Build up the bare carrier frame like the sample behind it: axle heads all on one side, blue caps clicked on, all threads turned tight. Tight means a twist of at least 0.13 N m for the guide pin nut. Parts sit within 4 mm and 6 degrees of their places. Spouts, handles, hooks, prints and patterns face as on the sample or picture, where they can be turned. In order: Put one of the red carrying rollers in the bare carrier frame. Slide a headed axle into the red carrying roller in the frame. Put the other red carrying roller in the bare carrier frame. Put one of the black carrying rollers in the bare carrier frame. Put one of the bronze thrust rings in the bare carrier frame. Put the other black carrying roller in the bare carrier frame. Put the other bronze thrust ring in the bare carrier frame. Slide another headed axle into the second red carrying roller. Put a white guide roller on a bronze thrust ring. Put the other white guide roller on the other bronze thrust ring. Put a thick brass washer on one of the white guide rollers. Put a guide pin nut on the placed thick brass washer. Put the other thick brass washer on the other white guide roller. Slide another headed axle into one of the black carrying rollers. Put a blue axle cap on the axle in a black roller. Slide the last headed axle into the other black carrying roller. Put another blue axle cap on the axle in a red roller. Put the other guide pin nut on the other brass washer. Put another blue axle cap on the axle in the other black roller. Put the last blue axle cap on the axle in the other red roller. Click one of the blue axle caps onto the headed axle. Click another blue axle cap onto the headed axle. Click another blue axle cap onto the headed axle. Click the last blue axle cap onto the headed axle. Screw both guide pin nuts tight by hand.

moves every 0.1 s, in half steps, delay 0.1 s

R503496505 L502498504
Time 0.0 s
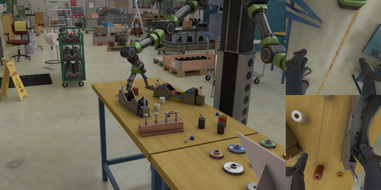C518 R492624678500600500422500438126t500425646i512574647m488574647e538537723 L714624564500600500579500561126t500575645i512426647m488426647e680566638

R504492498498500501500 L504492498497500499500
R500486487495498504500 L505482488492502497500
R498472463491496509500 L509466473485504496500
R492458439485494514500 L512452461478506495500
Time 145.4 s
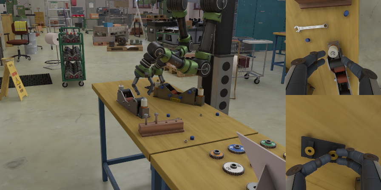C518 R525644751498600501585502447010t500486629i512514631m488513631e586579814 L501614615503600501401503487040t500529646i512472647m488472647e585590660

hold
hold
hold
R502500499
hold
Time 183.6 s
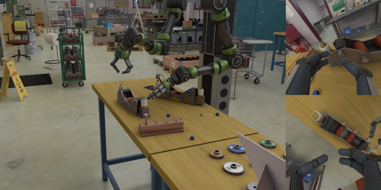C518 R469597655494600495591504458023t500479629i512520631m488520631e530569721 L513626633430532437456550575023t500521646i512481647m488481647e639583684

L507496505
hold
hold
hold
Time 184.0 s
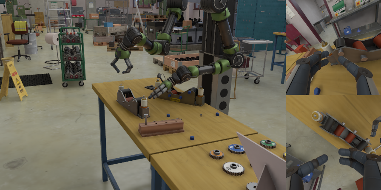C518 R469597655494600495591504458023t500479629i512520631m488520631e530569721 L514625634430532437456550575023t500521646i512481647m488481647e641582685

hold
hold
L499484503499500503500
L492468502498498505500
L478438495495496512500
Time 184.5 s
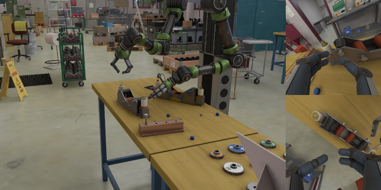C518 R469597655494600495591504458023t500479629i512520631m488520631e530569721 L514625634430532437456550574023t500521646i512481647m488481647e641582685

L462416490492494515500
L443400479490492521500
L429398468489490523500
L424404450489488523500
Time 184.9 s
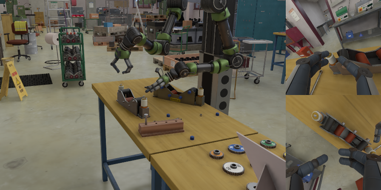C518 R469597655494600495591504458023t500479629i512520631m488520631e530569721 L508613632429525434450549571023t500521646i512481647m488481647e639584682

L424410435489488523500
L432416420491490522500
L441422411490490521500
L452430412492492520500
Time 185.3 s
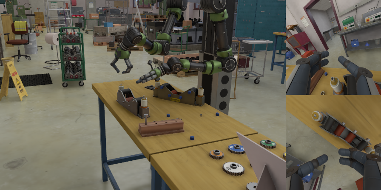C518 R469597655494600495591504458023t500479629i512520631m488520631e530569721 L496598622431512428440546565023t500521646i512481647m488481647e626588680

L463440420493492517500
L474456439495494512500
L483468457495496509500
L491482478
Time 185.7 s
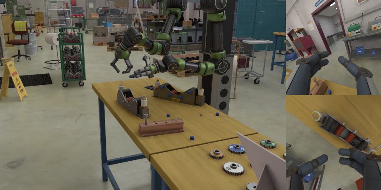C518 R469597655494600495591504458023t500479629i512520631m488520631e530569721 L489588609434502425433542561023t500521646i512481647m488481647e615591677

hold
hold
hold
hold
B500500507
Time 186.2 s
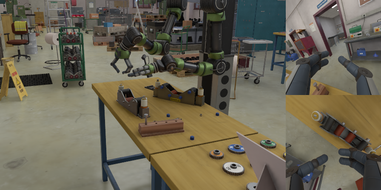C518 R469597655494600495591504458023t500479629i512520631m488520631e530569721 L488586605434500424431541560023t500521646i512481647m488481647e612591676

B500500520
B500501536
B501501549
L504498500 B501502561
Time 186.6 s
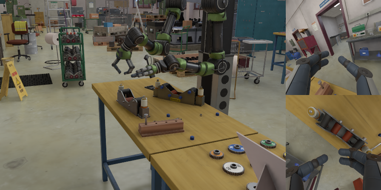C518 R472597648494600494593503463023t500479629i512520631m488520631e531569717 L494586600439500421428541556023t500521646i512481647m488481647e615591677

B501502569
B501502575
B501501577
B500502577
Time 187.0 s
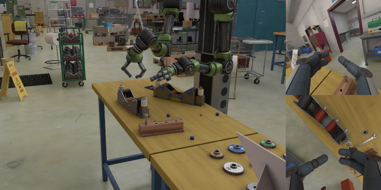C518 R490597624495600493598504481023t500479629i512520631m488520631e534569704 L521586581455500411419541541023t500521646i512481647m488481647e625591680

B500502573
B501502566
B501501555
B500501543
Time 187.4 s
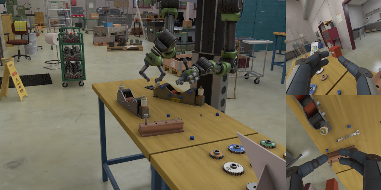C518 R515597603496600492600504502023t500479629i512520631m488520631e541569690 L554586567474500403412541524023t500521646i512481647m488481647e635591686

B500500529
B500500515
hold
hold
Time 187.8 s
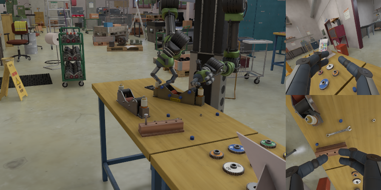C518 R527597595497600492599504511023t500479629i512520631m488520631e545569684 L569586563483500401410541515023t500521646i512481647m488481647e638591689

hold
hold
hold
R499504503e499506498 L500504504e499506498
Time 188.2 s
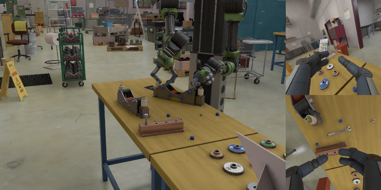C518 R527597596497600492599504511023t500479629i512520631m488520631e545569684 L569586563483500401410541515023t500521646i512481647m488481647e638591689

R500518504e499520498 L500518504e499520498
R500538504e500536500 L500538504e499538498
R500556504e498550501 L499554503e499550498
R499566503e498556501 L499564503e499554498
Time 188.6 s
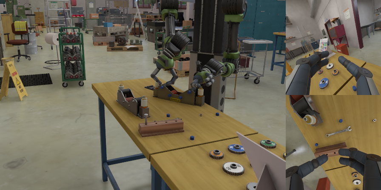C518 R527600596497600492599504511023t500479629i512520631m488520631e545572684 L569589563483500401410541515023t500521646i512481647m488481647e639594689

R499562503e498556501 L499560503e499556498
R499556503e499554498 L499556503e499556498
R499552503e499554498 L499554503e499556498
R499552503e499554498 L499554503e499556498
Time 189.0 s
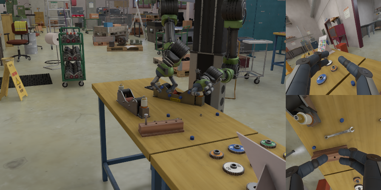C518 R527611595497600492599504511023t500479629i512520631m488520631e545581685 L569599563483500401410541515023t500521646i512481647m488481647e639603689

R499550503e499554498 L499550503e499556498
R499540503e500550496 L499538503e498554496
hold
hold
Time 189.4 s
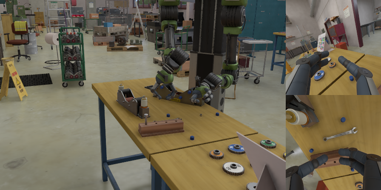C518 R527618595497600492599504511023t500479629i512520631m488520631e545590684 L569607563483500401410541515023t500521646i512481647m488481647e639612689

hold
L502500504
hold
hold
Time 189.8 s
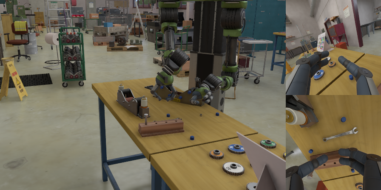C518 R527620596497600492599504511023t500479629i512520631m488520631e545592684 L569608563483500401410541515023t500521646i512481647m488481647e638614689

hold
Rt500497503i500503502m500502502
Rt500484513i500515512m500515512
Rt500464518i500535517m500535517
Rt500453513i500545513m500545513
Rt500465505i500539504m500539504
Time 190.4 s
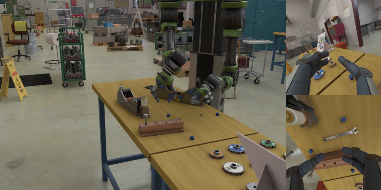C518 R527620595497600492599504511053t500464642i512534643m488534643e545592684 L569609563483500401410541515023t500521646i512481647m488481647e638614689

Rt500480499
Rt500491498i500510498m500510498
hold
Rt500499499i500500499m500500499
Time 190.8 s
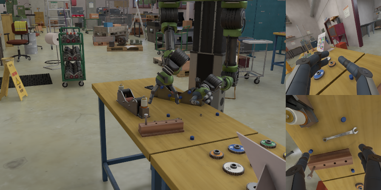C518 R527620595497600492599504511126t500427647i512572647m488572647e545592684 L569609563483500401410541515023t500521646i512481647m488481647e638614689

R510500506499502498500t500509500i500491500m500491500 L505494502498498501500
R524504508496504493500t500512500i500488500m500488500 L516486497498496501500
R553510516493508486500t500511499i500488500m500488500 L538472490495492503500
R583518524489514477500t500510499i500489500m500489500 L561458483492486502500
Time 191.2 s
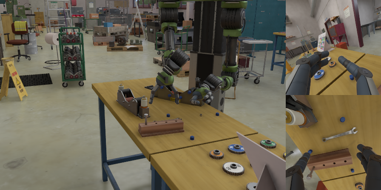C518 R528620596498600492599503510115t500433646i512565647m488565647e546592684 L570608563484500401410541514023t500521646i512481647m488481647e639614689

R609522531486518471500t500510500i500489500m500489500 L581444478488480503500
R626524534484520468500t500512500i500489500m500489500 L594434474487478504500
R632526538483522466500t500512500i500489500m500489500 L601430470485476505500
R635524538485522465500t500511500i500489500m500489500 L603430469485476505500
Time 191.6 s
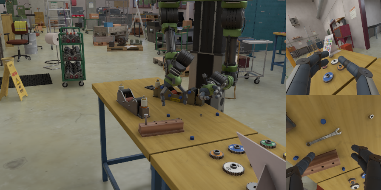C518 R541623599509599485600491503093t500444646i512554647m488553647e549596690 L579602560491495400409540506023t500521646i512481647m488481647e638614691

R635524538486524467500t500511500i500488500m500488500 L603430469485474505500
R635522538487524469500t500512500i500488500m500488500 L604430471485474505500
R634520541486526471500t500512500i500488500m500488500 L604428471485474505500
R636518545486526471500t500512500i500488500m500488500 L604428471485474505500
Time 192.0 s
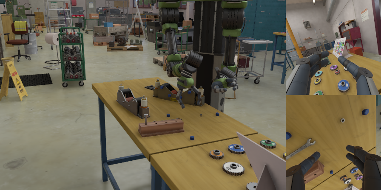C518 R566628605526593473595471491062t500459646i512539647m488538647e554601698 L599589554507486401408537489023t500521646i512481647m488481647e636614690

R635516547486528471500t500512500i500488500m500488500 L597432475487476504500
R633516553488530470500t500504499i500497499m500497499 L586442480488478503500
R628514557488532470500t500509497i500493498m500493498 L566454485490484503500
R620512563489534470500t500503499i500498499m500498499 L547466490492488502500
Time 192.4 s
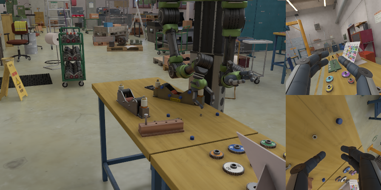C518 R589631612535585461587455479037t500472646i512526647m488526647e558605706 L615578549520479404409533474023t500521646i512481647m488481647e634614687

R601510569490536467500t500508498i500494499m500494499 L529478495
R575512570493534463500t500499501i500499501m500500501
R542512564495532462500t500502500i500498500m500498500 L505494502
R518512554498530459500t500498502i500501501m500501501
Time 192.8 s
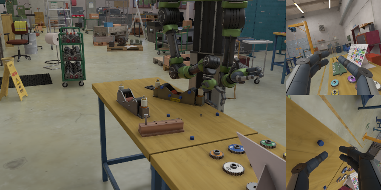C518 R607633622540576449572440466027t500478644i512522646m488522646e560609716 L622574548525476406411532468023t500521646i512481647m488481647e633614685

R497510539501528457500t500498501
R486508525506526457500
R478504513508526458500
R476500505508526458500
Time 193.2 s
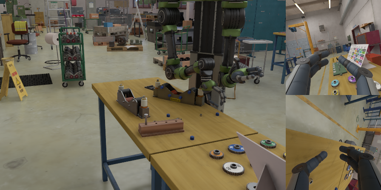C518 R608634629547566442550425456030t500476645i512523646m488523646e554612727 L622573548525476406411532468023t500521646i512481647m488481647e633614685

R476498501511526459500
R477498498513526458500
R480496496514526460500
R482498495515528462500
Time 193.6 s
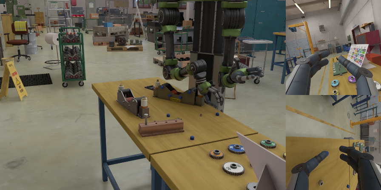C518 R605634629553558438524420446031t500475645i512523647m488523647e550613731 L622573548525476406411532468023t500521646i512481647m488481647e633614685

R486498498517528463500
R487498497517528463500
R492498497518528464500
R495500498521528465500
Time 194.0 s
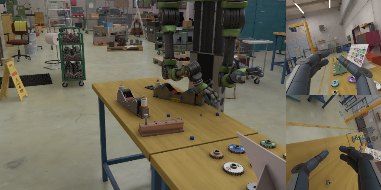C518 R602634628555552435498423436031t500475645i512523647m488523647e548614733 L622573548525476406411532468023t500521646i512481647m488481647e633614685

R496500500521530465500
R496502502523530466500
R498502501523528466500
R498502501526528467500
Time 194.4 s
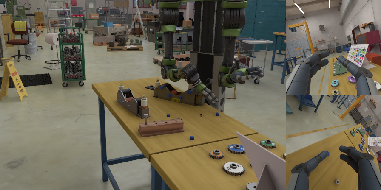C518 R601634627553550432472434430031t500475645i512523647m488523647e547614735 L622574548525476406411532468023t500521646i512481647m488481647e633614685

R499504503527526469500
R498504505529526468500
R499506507528524471500
R497506508525522474500
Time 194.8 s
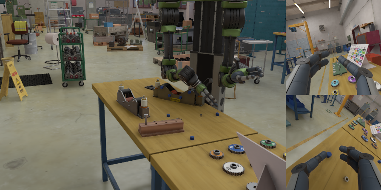C518 R601635627552551431451452428031t500475645i512523647m488523647e546614736 L622574548525476406411532468023t500521646i512481647m488481647e633614685

R499506507521516479500
R498504505515512486500
R499502503509508491500
R499500503505504496500
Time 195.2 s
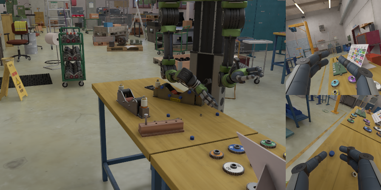C518 R601636628551553432438469428031t500475645i512523647m488523647e546614737 L622573548525476406411532468023t500521646i512481647m488481647e633614685

hold
hold
hold
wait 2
R505510496
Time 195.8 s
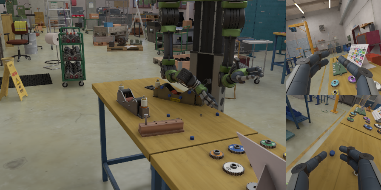C518 R601636628551553433436471429031t500475645i512523647m488523647e546614737 L622573548525476406411532468023t500521646i512481647m488481647e633614685

R510524488
R517538480
R520546477
R518542478
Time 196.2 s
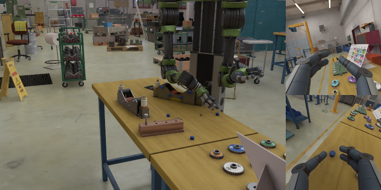C518 R602640626551553433436471429031t500475645i512523647m488523647e546614735 L622573548525476406411532468023t500521646i512481647m488481647e633614685

R515532481
R509518491
hold
R501502502
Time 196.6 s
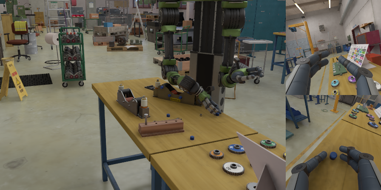C518 R605645623551553433436471429031t500475645i512523647m488523647e547614732 L622574548525476406411532468023t500521646i512481647m488481647e633614685

hold
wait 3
Rt500504500i500495500m500495500
hold
Rt500504500i500495500m500495500
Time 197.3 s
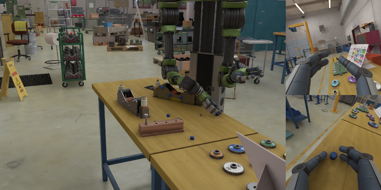C518 R605646622551553433436471429027t500477645i512521647m488521647e547614732 L622574548525476406411532468023t500521646i512481647m488481647e633614685

Rt500504500i500495500m500495500
Rt500504500i500495500m500495500
Rt500504500i500495500m500495500
Rt500504500i500495500m500495500
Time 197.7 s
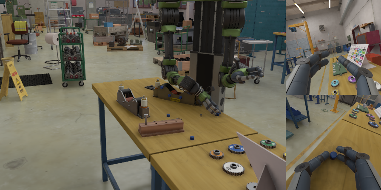C518 R605646622551553433436471429016t500482645i512516647m488516647e547614732 L622574548525476406411532468023t500521646i512481647m488481647e633614685

Rt500504500i500495500m500495500
Rt500499500i500495500m500500499
Ri500495500m500500499
Ri500495500
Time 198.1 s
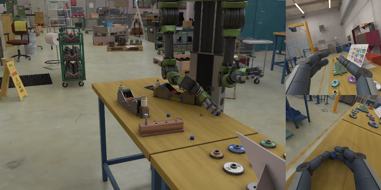C518 R605646622551553433436471429012t500483646i512510647m488514647e547614732 L622573548525476406411532468023t500521646i512481647m488481647e633614685

Ri500495500
Rt500503499i500499499m500498499
Rt500507498i500497498m500495499
Rt500510497i500496497m500493498
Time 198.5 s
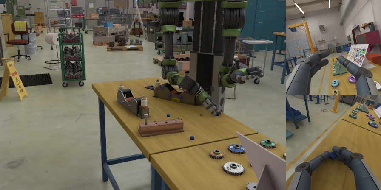C518 R605646622551553433436471429010t500483645i512506646m488514646e547614732 L622574548525476406411532468023t500521646i512481647m488481647e633614685

Rt500508497
Rt500506498m500491497
hold
hold
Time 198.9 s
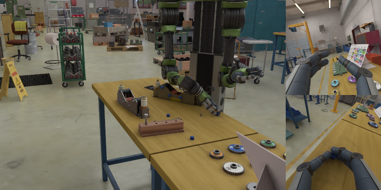C518 R605646622551553433436471429005t500486644i512502644m488515647e547614732 L622574548525476406411532468023t500521646i512481647m488481647e633614685

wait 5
R501490502
R501476502
R500468500501504502500
R501470497504514505500
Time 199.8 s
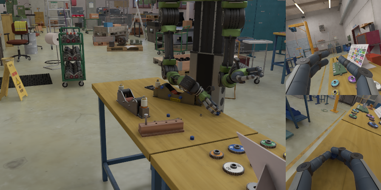C518 R605645622551553433436471429005t500486644i512502644m488515647e547614732 L622574548525476406411532468023t500521646i512481647m488481647e633614685

R503478496511526508500
R506484499515536513500
R507488501518542514500m500490496
R506492504518544514500
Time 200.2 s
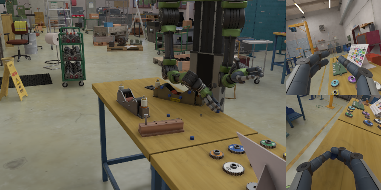C518 R605641622541559430429472435005t500486644i512502644m488515647e548614732 L622573548525476406411532468023t500521646i512481647m488481647e633614685

R505494502520546513500
R504494498520546513500
R502490486522544514500
R498490470526542512500
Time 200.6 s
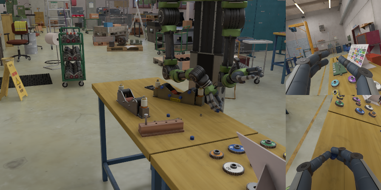C518 R605640621518569430417472452005t500486644i512502644m488514647e550613731 L622573548525476406411532468023t500521646i512481647m488481647e633614685

R489484450531538509500
R476478429534536506500
R450470420538532499500 L493500508
R418466420537530493500 L478506515504502498500
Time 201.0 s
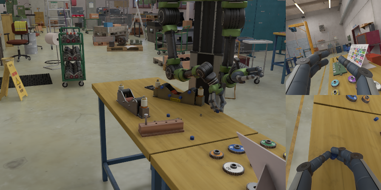C518 R604639614499580440409474467005t500486644i512502644m488514647e556610719 L622574548525476406411532468023t500521646i512481647m488481647e633614685

R390468431535526485500 L455516531506506495500
R372472445531524481500 L426528550511512490500
R361476457527520478500 L403538566515516486500
R356478466522520476500 L389542574517520485500
